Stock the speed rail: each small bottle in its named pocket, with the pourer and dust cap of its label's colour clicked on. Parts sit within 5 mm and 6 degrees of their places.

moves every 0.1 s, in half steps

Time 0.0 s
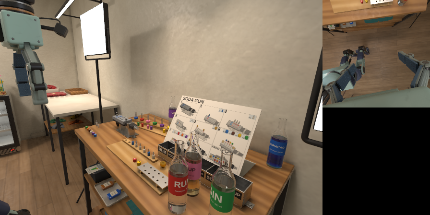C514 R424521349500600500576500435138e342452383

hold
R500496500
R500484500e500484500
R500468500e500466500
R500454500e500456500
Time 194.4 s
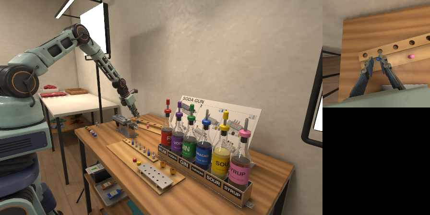C514 R457587539532587538577500436022e400464461

hold
hold
R502524498495500505500
R507546497491502509500
R506550499493502507500
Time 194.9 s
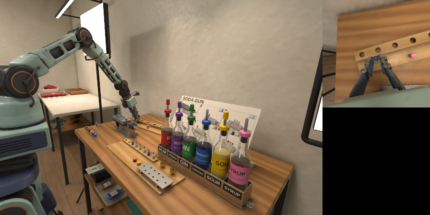C514 R458593538529590534576500435022e403467462

R500540502
R498524500
hold
hold
R500506498498500500478
hold
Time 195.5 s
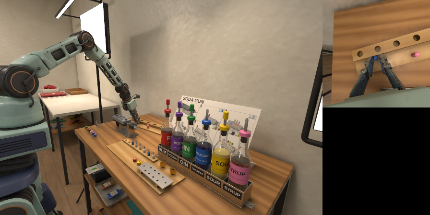C514 R458597539528590534576501435022e404471464

hold
hold
R500502500
hold
hold
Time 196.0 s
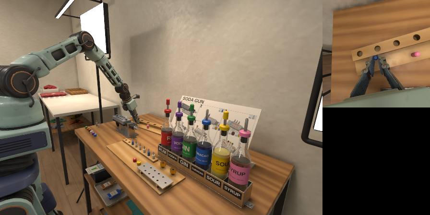C514 R458597538528590534576500435014e404471464

hold
R503480496
R507456491
R525438470
R542438442500504500500
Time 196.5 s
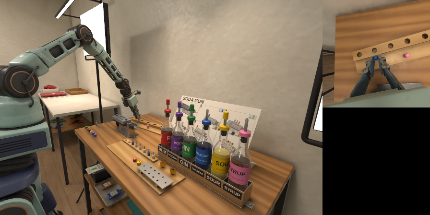C514 R461588534529590534576500435014e404465460

R556446426500508500500
R561454420500510502500
R561458418498510502500
R561458418498510500500
R563458419500510500500
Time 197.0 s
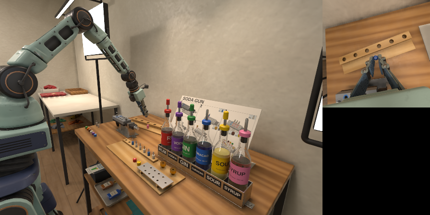C514 R478575512531590531570500428014e412452445

R563458419500512500500
R563458419498512500500e513472455
R563458421498512500500e511474457
R563458421500512500500e513476454
R566458417500512500500
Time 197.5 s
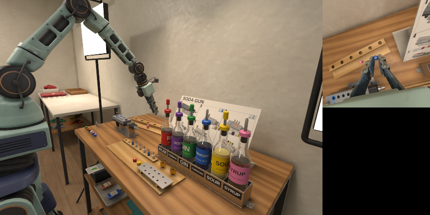C514 R495564490534590527561501421014e417444432

R566456417500512500500
R565456419500512500500
R563458419498512500500
R561458419498512500500
R561458419500512500500
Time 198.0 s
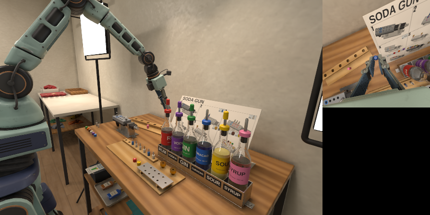C514 R512552467537590523552500415014e421440419

R562458417500512500500
R560460416500512500500
R558460414500512498500
R554460411498512498500
R552462411498512500500
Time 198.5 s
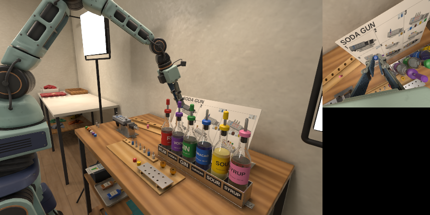C514 R528541444540590519543500410014e424438410

R549464408500512500500
R543468406500512500500
R538468401500512498500
R532470400500512500500
R526474399500512500500
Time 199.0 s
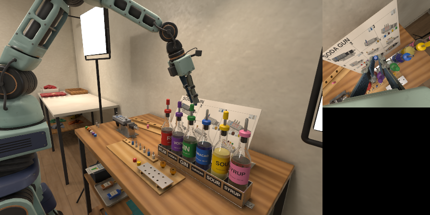C514 R537533420541590515533501406014e427438401

R524478397498512500500
R520480400498512500500
R514482409500510500500
R509486427500508500500
R507490444498506500500
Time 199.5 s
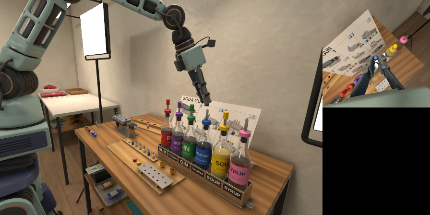C514 R542527393542590511523501403014e428438393

R503496470
R502498486500502500500
R501500494
R500500498
hold
hold
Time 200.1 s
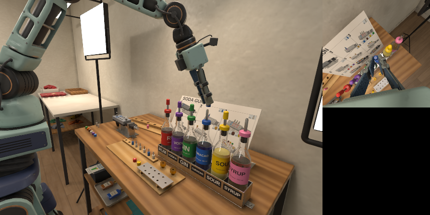C514 R542527390542590510522500403014e429438392

R498506502
R496514501
R498516502
R498518500
R500522500
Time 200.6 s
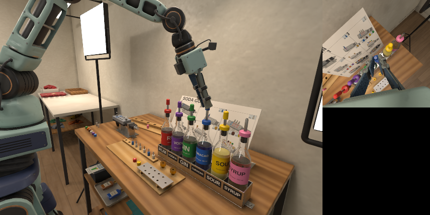C514 R542530390542590510522500403014e429438392

R500524500
R500518500
hold
hold
hold
R500516500500500502500
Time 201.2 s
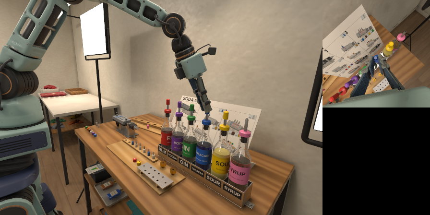C514 R542534390542590510522500403014e430439391

R500530500499500504500
R498536500499500506500
R500542500499500508500
R500542500
R500540500
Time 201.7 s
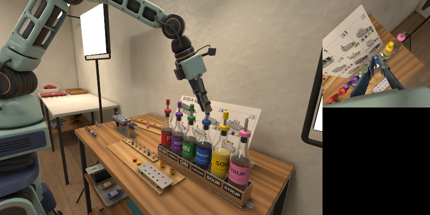C514 R542534390543590510522500403014e431440392

R500522500499500504500
R500504500500500502500
R500494500
R500488500500500500500
R500486500
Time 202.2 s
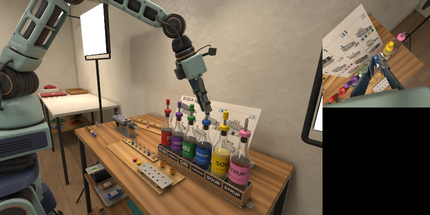C514 R542534390542590510522500403014e430439392

hold
hold
hold
hold
hold
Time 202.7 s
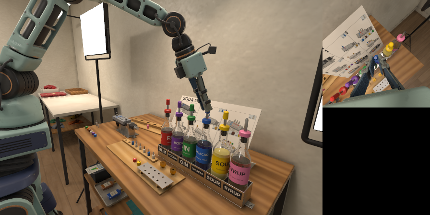C514 R542533390542590510523500403014e430439392

hold
hold
hold
R498502500
R498508500500500500525
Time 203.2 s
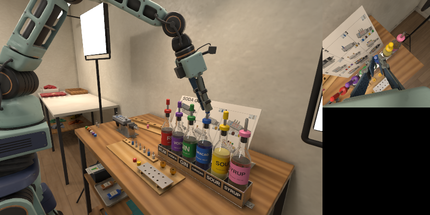C514 R542533390543590510523500403014e430439391

hold
hold
hold
R500504500
hold
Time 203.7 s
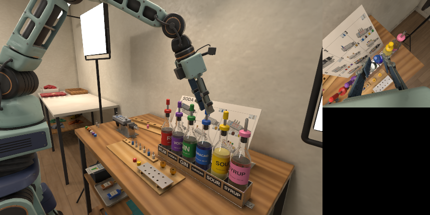C514 R542534390543590510523500403039e430439391

hold
hold
R499478506
R498456516
R494450538500496498500
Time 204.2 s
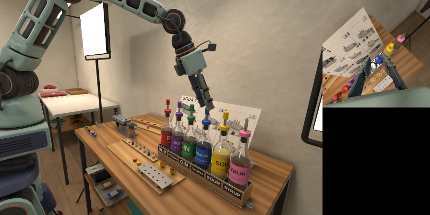C514 R542529392543590510523500403040e428438392

R490464561500492498488
R485486585500488500500
R479506598500486500500
R472524599500486498500
R467534596500486498500
